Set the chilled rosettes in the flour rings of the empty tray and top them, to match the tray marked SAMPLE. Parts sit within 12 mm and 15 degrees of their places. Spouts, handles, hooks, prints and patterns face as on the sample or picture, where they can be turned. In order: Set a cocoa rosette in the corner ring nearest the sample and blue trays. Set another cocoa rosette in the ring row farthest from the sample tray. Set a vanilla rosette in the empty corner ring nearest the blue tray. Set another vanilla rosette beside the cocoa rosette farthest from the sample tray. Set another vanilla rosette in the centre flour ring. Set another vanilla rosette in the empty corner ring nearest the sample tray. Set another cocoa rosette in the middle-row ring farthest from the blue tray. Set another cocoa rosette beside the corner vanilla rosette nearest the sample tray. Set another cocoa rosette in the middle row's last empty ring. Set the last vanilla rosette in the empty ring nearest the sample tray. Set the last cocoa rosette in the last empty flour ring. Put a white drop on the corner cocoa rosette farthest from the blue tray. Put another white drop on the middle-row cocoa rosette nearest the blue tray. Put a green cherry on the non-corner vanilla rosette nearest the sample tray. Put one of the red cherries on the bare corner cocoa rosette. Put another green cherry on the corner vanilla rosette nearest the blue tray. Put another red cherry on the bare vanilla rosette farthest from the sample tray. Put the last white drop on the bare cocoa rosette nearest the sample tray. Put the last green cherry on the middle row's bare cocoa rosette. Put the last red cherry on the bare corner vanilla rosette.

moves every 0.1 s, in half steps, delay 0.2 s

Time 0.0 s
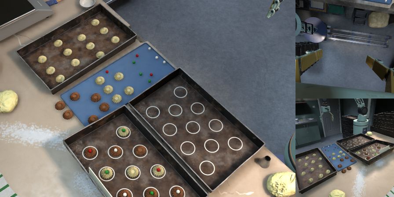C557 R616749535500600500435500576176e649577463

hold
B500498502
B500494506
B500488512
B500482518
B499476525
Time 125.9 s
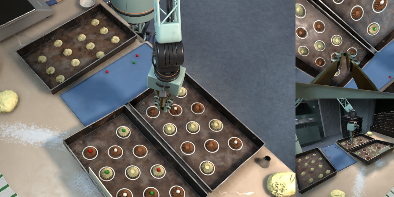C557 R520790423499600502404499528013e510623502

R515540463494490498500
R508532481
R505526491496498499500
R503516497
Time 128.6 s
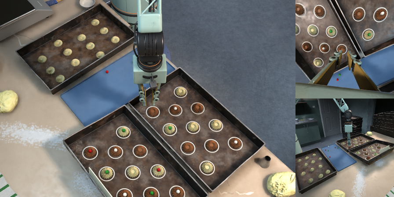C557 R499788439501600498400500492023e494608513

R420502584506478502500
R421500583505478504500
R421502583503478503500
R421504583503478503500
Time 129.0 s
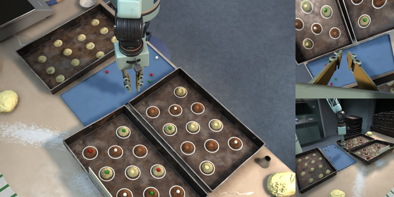C557 R483788456501600499403501476023e483601519

R421508581504478501500
R427512576504478501500
R434518568503482503500
R445520558503484503500
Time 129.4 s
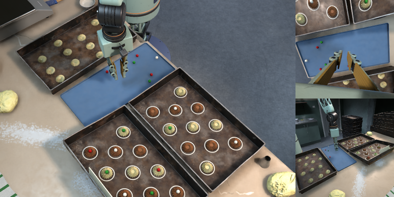C557 R467789473501600499408501461023e472597524

R458526544503488503500
R470526531503492503500
R485524516
R491520508
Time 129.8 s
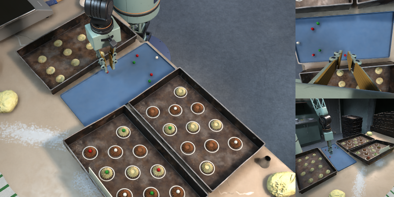C557 R456793483501600499412500452023e465598525

R495514503502498501500
R498508499
hold
R500502500
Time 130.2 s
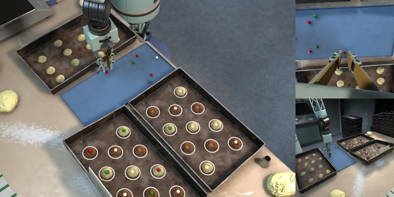C557 R454797486500600500414500450023e463601523

hold
R500500500
hold
hold
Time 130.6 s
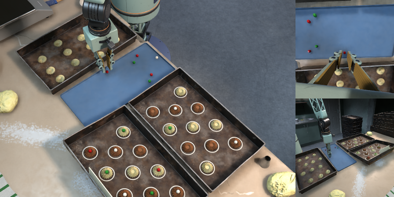C557 R454797485500600500414500450023e463601522

R502510499
R503518497
R503524497
R501520498
R500516500
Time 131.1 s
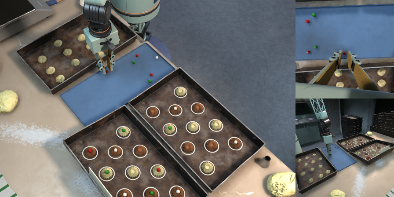C557 R454800485500600500414500450023e463602521

R500510500
R500504500
hold
R500500500500500500489
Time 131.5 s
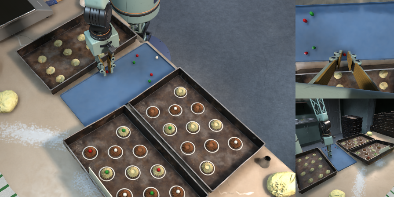C557 R454803485500600500414500450023e462605518

hold
hold
hold
hold
hold
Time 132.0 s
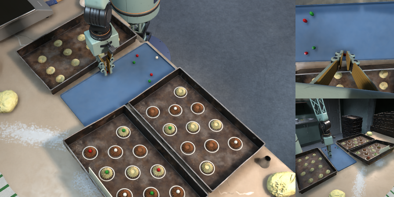C557 R455803485500600500414500450013e462605518

R503484497
R506468494
R521450479
R536448463
R559452443
R573462430
